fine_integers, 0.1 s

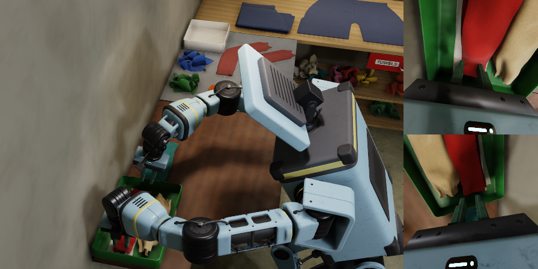R 626 55 103, 18 3 -98, 98 0 18, 22. L 651 283 32, 4 -2 -100, -100 0 -4, 28. Base. Camera 231 1203 1387, 13 -73 -67, -98 -20 3
62602,5548,10290,21362,21458,2236,2210,65146,28278,3189,-22150,22070,-566,2847,0,0,0

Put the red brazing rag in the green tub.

62623,5557,10285,21366,21445,2245,2210,65225,28357,2989,-22161,22059,-561,3347,-14,-2,0
